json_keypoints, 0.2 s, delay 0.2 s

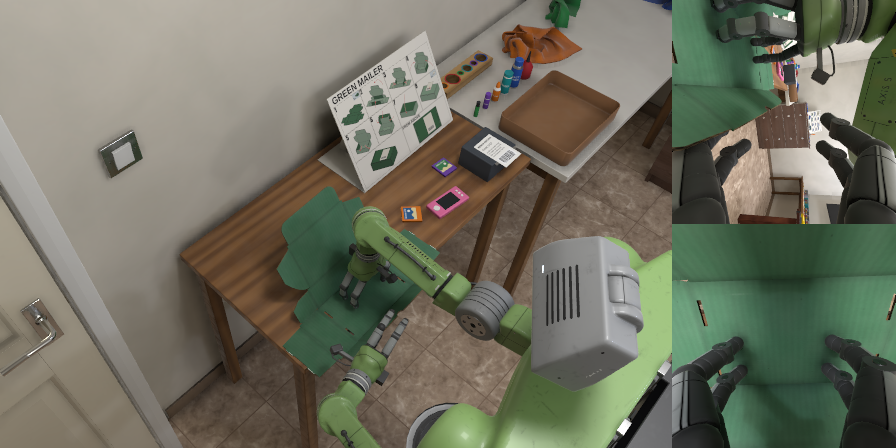R 547 -165 797, 2 0 -100, -3 100 0, 90, tips 19 -53 146, 18 54 146, -18 53 147, -18 -53 146. L 397 -87 862, 23 -97 -13, -13 -16 98, 86, tips 18 48 147, 18 -54 146, -18 -47 147, -18 48 147. Base. Camera -2 523 2182, 42 -45 -79, -72 -69 0
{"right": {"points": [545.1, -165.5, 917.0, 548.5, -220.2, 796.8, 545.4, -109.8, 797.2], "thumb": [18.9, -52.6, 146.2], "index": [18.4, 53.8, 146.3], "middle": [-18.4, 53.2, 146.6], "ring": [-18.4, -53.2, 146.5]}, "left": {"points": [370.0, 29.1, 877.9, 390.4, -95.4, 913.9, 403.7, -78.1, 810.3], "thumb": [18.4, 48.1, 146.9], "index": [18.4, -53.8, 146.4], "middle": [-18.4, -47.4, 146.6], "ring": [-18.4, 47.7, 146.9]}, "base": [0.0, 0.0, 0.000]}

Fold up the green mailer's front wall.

{"right": {"points": [542.5, -166.0, 903.1, 544.4, -213.2, 783.0, 540.8, -118.3, 783.2], "thumb": [18.9, -52.5, 146.3], "index": [18.4, 46.5, 147.5], "middle": [-18.4, 53.1, 147.0], "ring": [-18.4, -47.4, 147.7]}, "left": {"points": [423.2, 21.5, 906.9, 452.5, -103.1, 923.4, 456.6, -78.1, 831.9], "index": [18.4, -42.2, 146.1], "ring": [-18.4, 47.6, 147.0]}, "base": [0.2, 0.0, 0.000]}
